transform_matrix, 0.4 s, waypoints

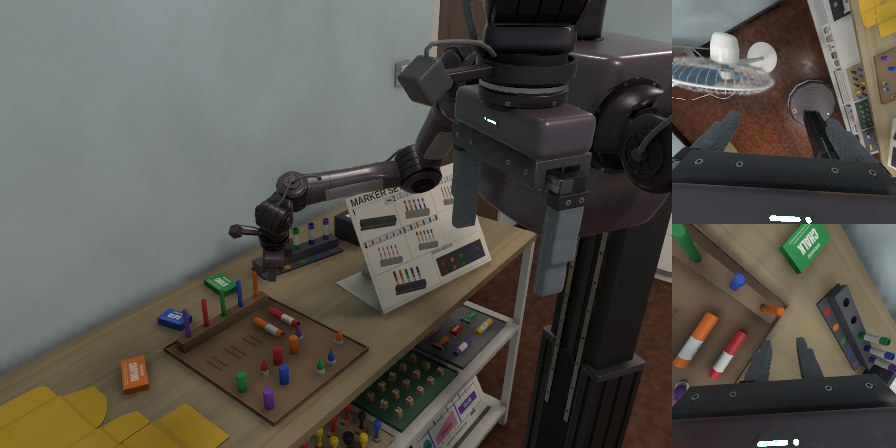R 405 -514 912, -3 -44 -90, -27 -86 43, 31. L 396 345 1416, 0 0 -100, 0 -100 0, 110. Base. Camera 670 701 1647, -30 -84 -44, -94 34 -1
right matrix: 0.963 -0.269 -0.033 0.405 -0.255 -0.862 -0.438 -0.514 0.089 0.430 -0.899 0.912; gripper: 0.031
left matrix: 1.000 0.000 -0.002 0.396 0.000 -1.000 0.000 0.345 -0.002 0.000 -1.000 1.416; gripper: 0.110
base: 0.000 0.000 0.000

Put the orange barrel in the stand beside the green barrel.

right matrix: 0.580 -0.783 0.224 0.424 -0.645 -0.610 -0.461 -0.416 0.498 0.124 -0.859 0.888
left matrix: 1.000 0.000 -0.003 0.397 0.000 -1.000 -0.001 0.345 -0.003 0.001 -1.000 1.416
